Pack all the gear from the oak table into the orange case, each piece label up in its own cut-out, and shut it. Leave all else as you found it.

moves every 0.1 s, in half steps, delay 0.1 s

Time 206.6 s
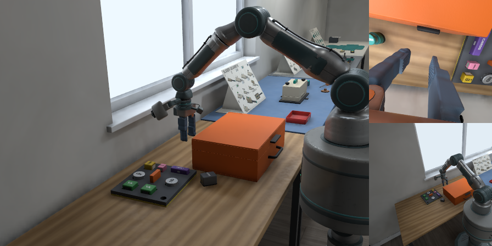C519 R497648629500600499440499420045e560522591

R556498592502510500500
R558500589502510500500
R557506587500510500500
R557514585500512500500
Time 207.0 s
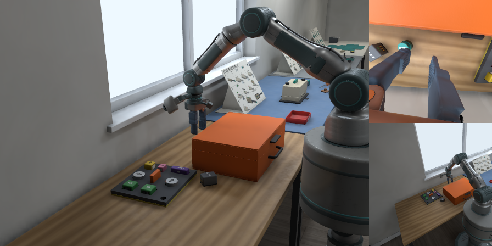C519 R509649649500600499434499425045e567524602

R544514564502508500500
R521506528502504500500
hold
hold
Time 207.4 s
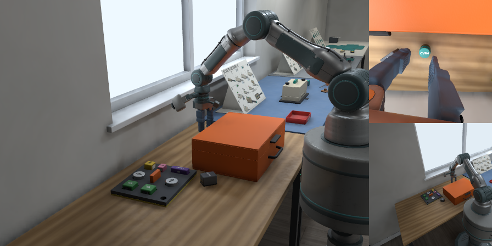C519 R514651658500600499430499428045e569527607

hold
hold
hold
R499498496
hold
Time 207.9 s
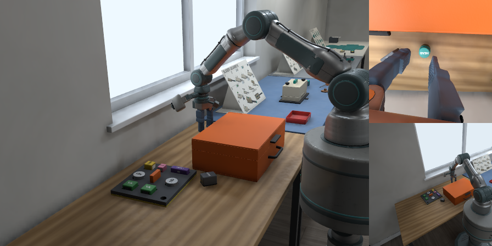C519 R514651658500600500431500428045e569526606

hold
hold
R502524500
R504552501
R504556499
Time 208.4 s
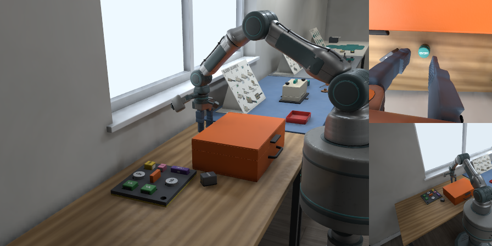C519 R514655658500600500431500428045e568530608

R502540500
R503526497
R501516498
R501508498
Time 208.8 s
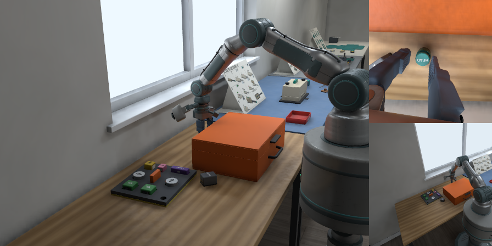C519 R515664658500600500431500428045e566535609

hold
hold
R501496498500500500460
R501496498500500500460
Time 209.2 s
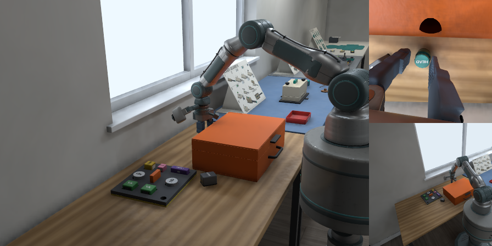C519 R515665658500600500431500428045e566535609

R500496498500500500460
R501498498500500500469
hold
R502498500
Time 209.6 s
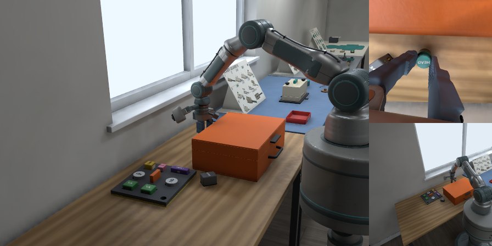C519 R514665658500600499431500428031e566535609

hold
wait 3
R503454503502508501500
R507416513502516501500
R515408536500522500500
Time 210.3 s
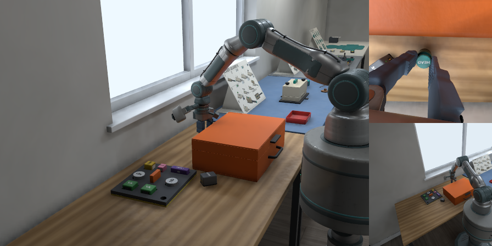C519 R515659659499600500428500431031e569529608

R522430560498526499500
R527458582498526500500
R536480590500526500500
R545492588500526500500
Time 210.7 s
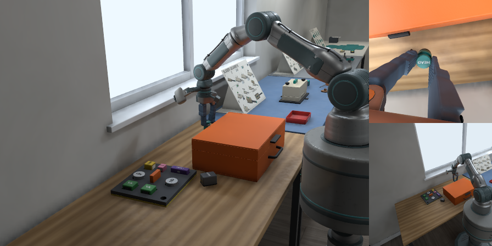C519 R520646673499600499416499446031e574531615

R555494584502526500500
R568496572502526500500
R578496560502526500500
R587498547502526500500
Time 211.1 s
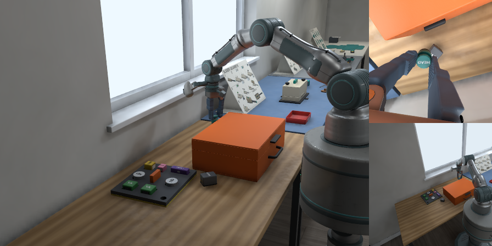C519 R533646691499600499407499464031e582535623

R593498538502526500500
R596502531500526500500
R593510528500526500500
R581532522500526500500
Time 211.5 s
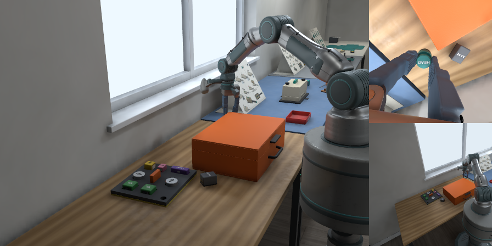C519 R553647700499600499401499484031e593532628

R564552518500524498500
R535560508501516498500
R511556502
R501542496502500500500
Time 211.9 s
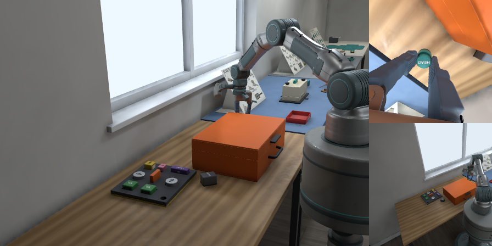C519 R564659703499600499400499498031e596539632

R499530496
R500514498
hold
hold
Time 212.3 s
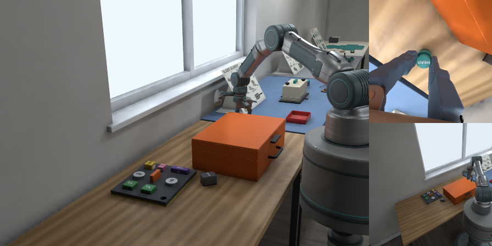C519 R564665703499600500400499498031e595542633

R499498496500500500510
R501498496500500500508
hold
R501498498
hold
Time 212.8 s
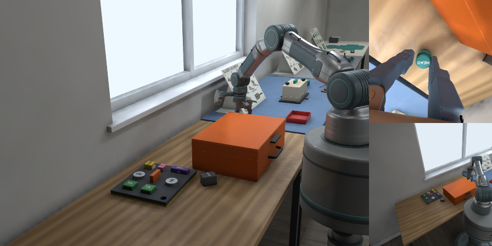C519 R564665703499600499400499498039e595542633

hold
R499490496
R497478497
R485456497
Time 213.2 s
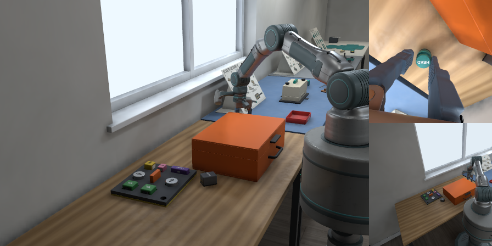C519 R564663703499600500400499498039e595541633

R465436498500498500500
R440440498
R417466497500498500500
R403490488500498500514
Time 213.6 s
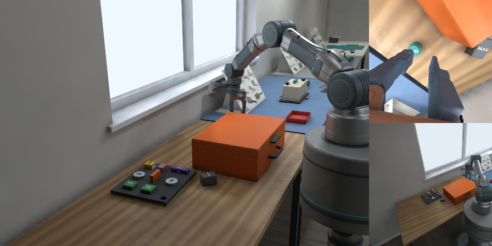C519 R551653703499600500400499497039e590540630

R398496477500498500500
R405496461500498500500
R412496447502498500500
R419502437502498501500
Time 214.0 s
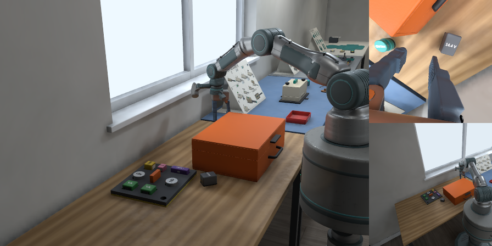C519 R530653696500600500400500496053e579545625

R425514433500496502500
R447516449
R476508475
hold
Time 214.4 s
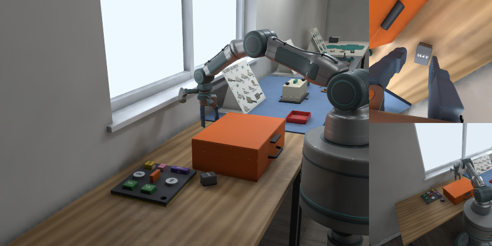C519 R518656686500600500400500494053e572545620

hold
hold
R501514504
R502534508
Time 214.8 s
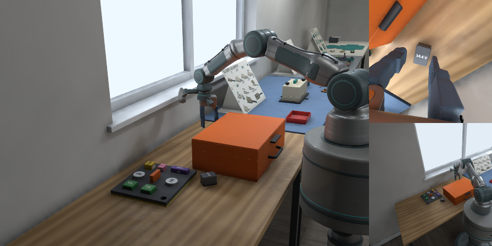C519 R519657687500600500400500494053e572547621

R501552506
R500554502
R501540498
R501522496
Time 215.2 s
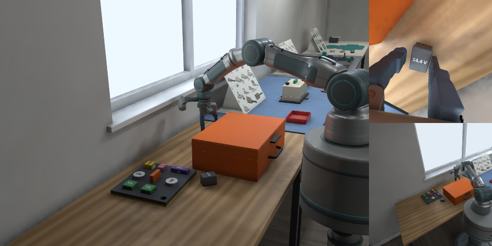C519 R519668688500600499400500494053e571555623

hold
hold
R501498498
R501498498500500500460
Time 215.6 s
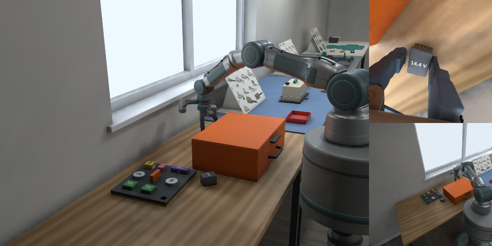C519 R519669688500600500400500494053e571556623

R501498498500500500460
R501496498500500500460
R501496498500500500460
R501496498502500500490
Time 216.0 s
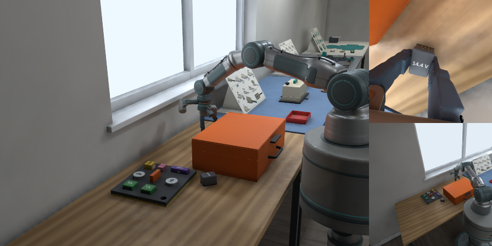C519 R519669688500600499400500494039e571556623

R501496498502500500490
R501496496500500500490
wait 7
R501494496
hold
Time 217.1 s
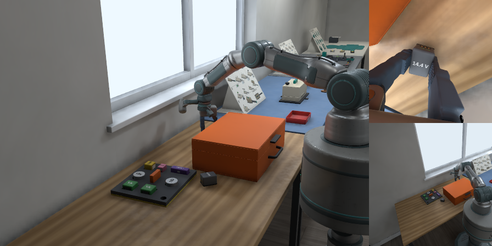C519 R519669688500600500400500494039e571556623

hold
hold
R501454498500510500500
R506412501500520500500
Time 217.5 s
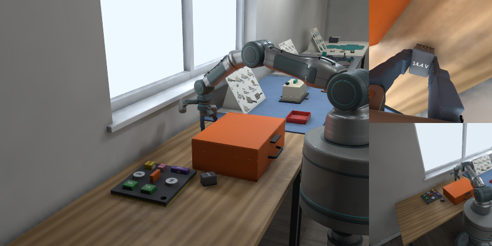C519 R519666687500600500400500497039e571553623

R523400517500528500500
R545426533500532500500
R563458549500532500500
R575482556500532500500
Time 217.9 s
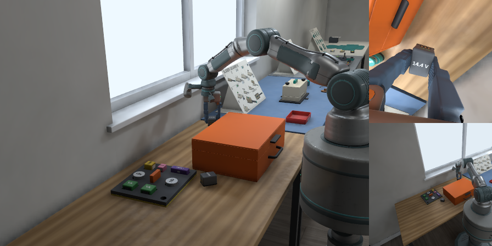C519 R527650695499600500402499520039e578544624

R585496554500532500500
R591496546500532500500
R594496533502532500500
R598496522501534498500
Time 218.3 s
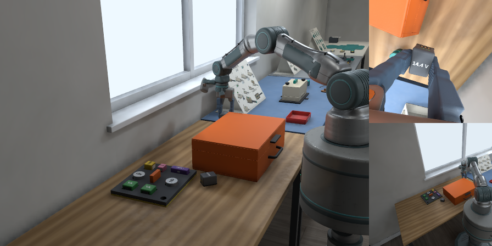C519 R547650705499600500410499543039e588542630

R599496510500534498500
R601494501500532498500
R602496486500532500500
R599496475500532500500
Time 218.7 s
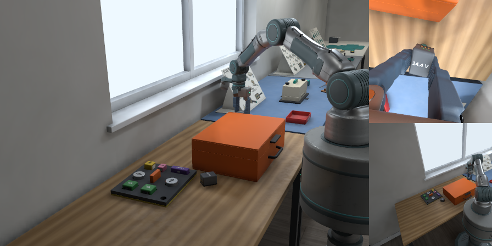C519 R569650706499600500424499565039e599533631

R597496467500532498500
R593496460500532498500
R591496452500532498500
R588496445498532499500
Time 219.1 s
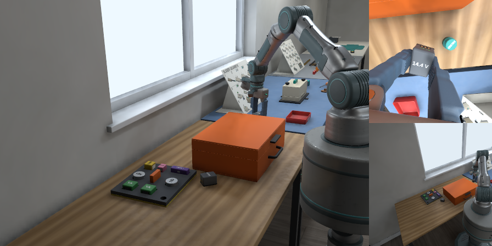C519 R589650698499600501442499582039e610522628

R585498441498532499500
R580506440500532498500
R566532450500532498500
R547556462498530499500
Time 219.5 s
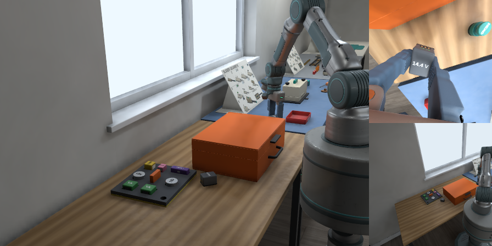C519 R606653686499600501465499593039e618515626

R524566480498518499500
R508558492
R501542496
R499528496
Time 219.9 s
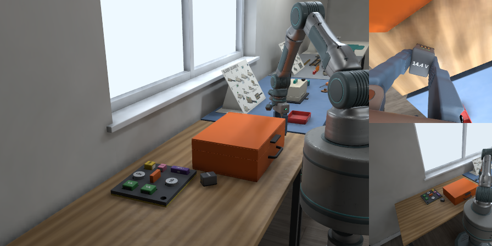C519 R610667684500600500472500596039e619523631

R500514498
hold
hold
R501498498500500502510
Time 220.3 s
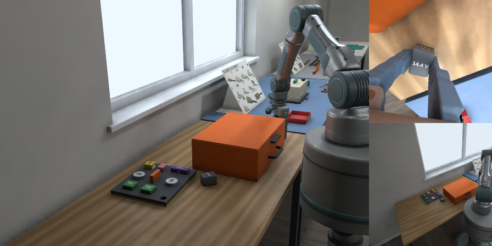C519 R609669684500600500472500596039e619524632

R501498498500500502508
hold
hold
R500494498
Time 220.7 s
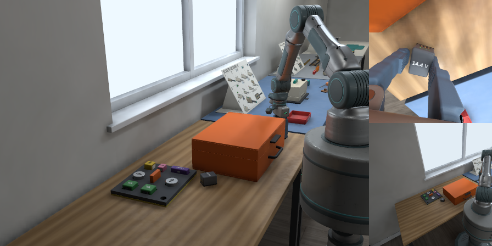C519 R610669684499600500472500596047e619524632

R498484499
R498468500
R500438500499494504500
R500414498496488511500
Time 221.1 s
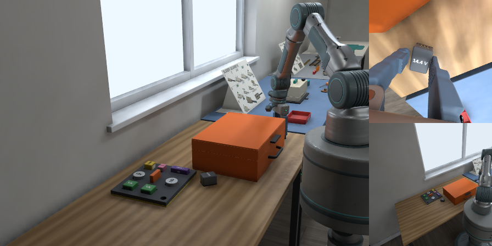C519 R609662684498600500470500595047e620520629

R498406492494482518500
R495410489492476520521
R494412485491474523500
R491412479494474526500
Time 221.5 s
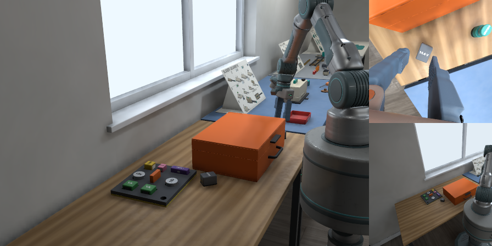C519 R608643683484599493455499589057e626509622

R491414469494474526500
R488418460494474526500
R486426450496474528500
R484434440498476527500
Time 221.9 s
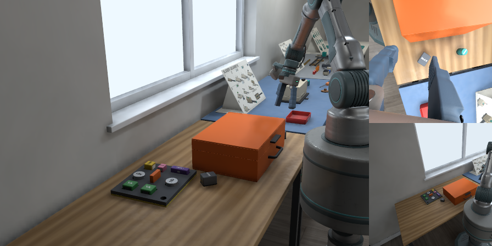C519 R606625675467593486439491579068e630500613

R484444430498476527500
R482454422499476529500
R478466417499478529500
R478474413501478529500
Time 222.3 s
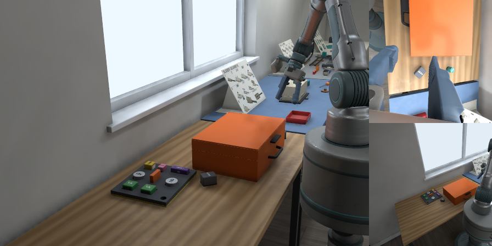C519 R602615659452585479430477568068e633493604

R479484410503478530500
R479490410503478530500
R479496410503478530500
R479500410503480530500
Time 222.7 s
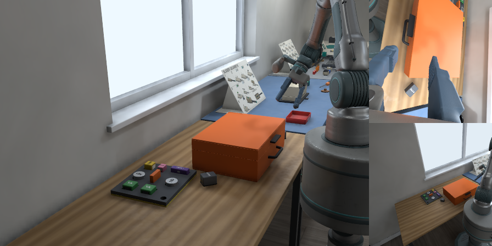C519 R597613640438574473427458554068e635490599

R479506410505482530500
R479512412505482530500
R480520414505482532500
R481530420507484531500
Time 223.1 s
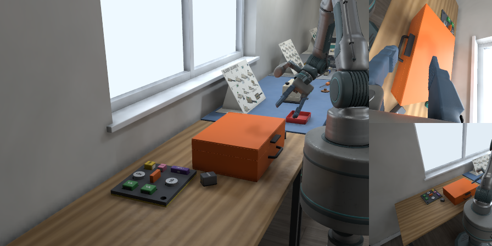C519 R592615622426559467433440542068e637491602

R483542428509486531500
R485554438509486531500
R491566455510486533500
R496568472509488531500
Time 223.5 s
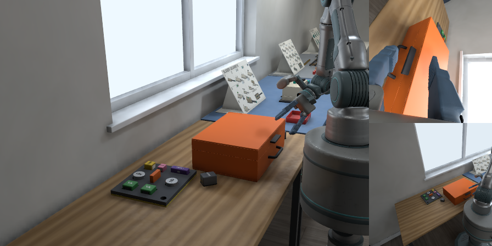C519 R589627609417543463446422531068e641506619

R499542486506494517500
R498512492
hold
hold
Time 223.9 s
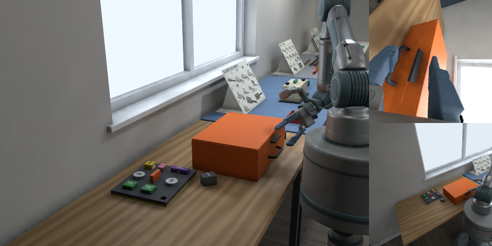C519 R588633607415537462451417527068e643514626

R502498500
hold
R502500500
hold
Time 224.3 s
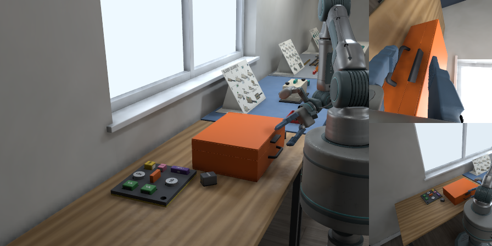C519 R588633608415537462451417527068e643514626

hold
hold
R474496512
R448496524500498502500
R448500523
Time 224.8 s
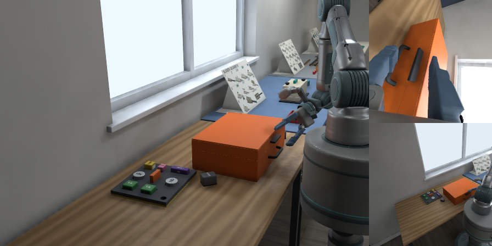C519 R585633610415537462451417527068e637514627

R467498516
R485478508
R491456504
R485426508506504499500
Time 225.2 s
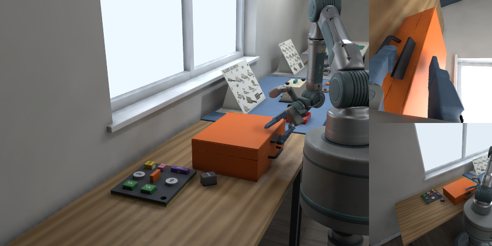C519 R579631613416537461451417528070e633511624

R478404511508508498500
R471396515510512500500
R465398518512514499500
R459400520512514497500
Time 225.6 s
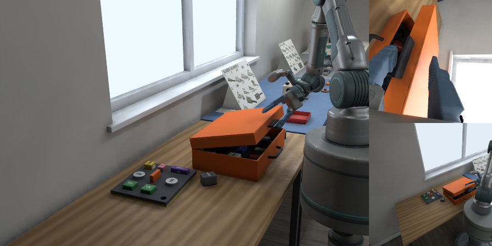C519 R574611616414541469450418528069e631492603

R454404523512516497500
R449410526509516494500
R445418529506516488500
R445436529501516479500
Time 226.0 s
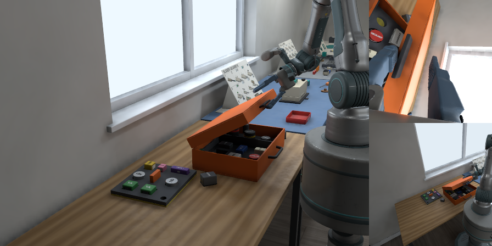C519 R564592622414549482448419528069e628480579

R449454528499516471500
R451466526499516467500
R449472526499516467484
R443474530499514467500
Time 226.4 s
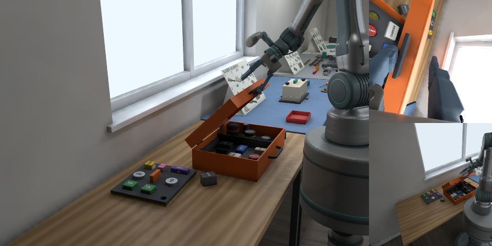C519 R553583628426567490435433535069e625477567

R436474533500514465466
R425474540502512465500
R414478545502512467473
R412486547500510467500
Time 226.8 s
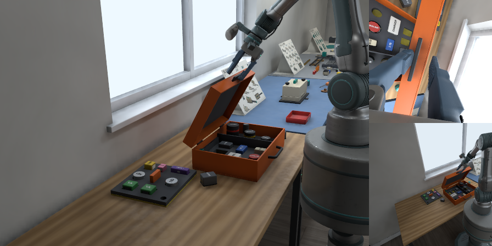C519 R538578637447585495422453542032e616479571

R413492549500508465500
R413500549502508465500
R413506549502508467494
R416514546502506467500
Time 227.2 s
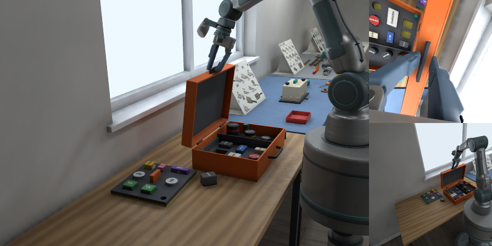C519 R518577648473596498415477547023e596490584

R420520545502502467500
R453516527501502479500
R487506507
hold
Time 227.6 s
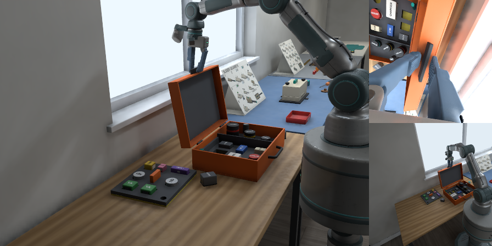C519 R503581656493600499413494548023e580504593

hold
hold
R496502501500500498500
R480508513500500492500
